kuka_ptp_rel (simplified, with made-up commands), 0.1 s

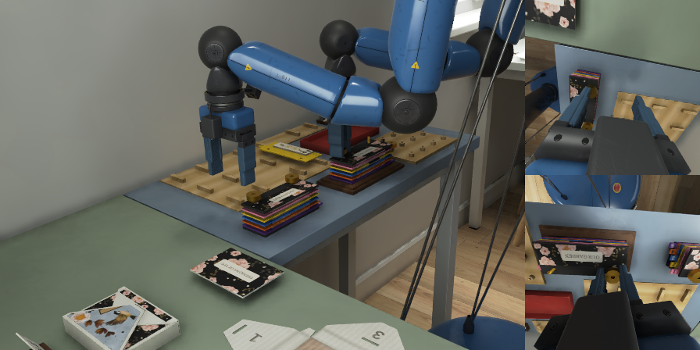R joints -55 12 94 0 -107 -140, 328 132 74, 0 0 -100, -25 97 0, 26. L joints 33 0 114 0 -114 57, 369 401 100, 0 0 -100, 100 0 0, 75. Torso joints 666. Base. Camera -392 1066 504, 66 -65 -38, -71 -70 -6

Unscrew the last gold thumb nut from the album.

R: PTP_REL {A1 0.01, A2 0.00, A3 0.00, A4 0.01, A5 0.00, A6 -10.31}
R: GRIP(40.5)
